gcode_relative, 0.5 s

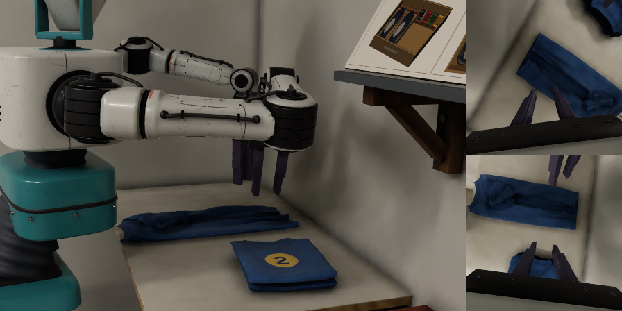R 493 -80 135, 6 25 -97, 98 -21 1, 41. L 556 126 107, 0 0 -100, -86 -50 0, 42. Base. Camera -223 -1137 489, 50 84 -21, 86 -51 2

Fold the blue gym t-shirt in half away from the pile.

T1 G91 G1 X38.9 Y27.6 Z-20.0
T2 G91 G1 X30.6 Y-1.3 Z-10.2 A0.0 B0.0 C-16.1 S41.9
